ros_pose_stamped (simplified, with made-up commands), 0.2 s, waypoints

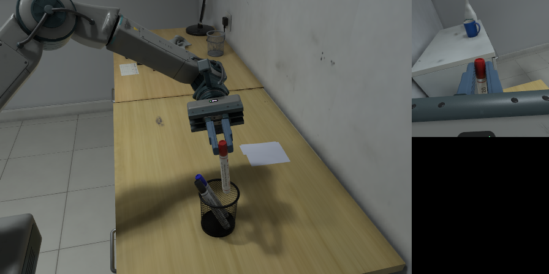R 81 -523 255, -98 11 -16, 13 98 -13, 15. Camera -409 -375 634, 80 -19 -57, -23 -97 1
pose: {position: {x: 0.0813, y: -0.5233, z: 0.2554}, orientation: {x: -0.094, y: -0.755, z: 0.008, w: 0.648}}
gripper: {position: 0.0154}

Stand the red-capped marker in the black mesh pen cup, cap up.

pose: {position: {x: 0.0838, y: -0.5261, z: 0.2393}, orientation: {x: -0.094, y: -0.756, z: 0.008, w: 0.648}}
gripper: {position: 0.0000}
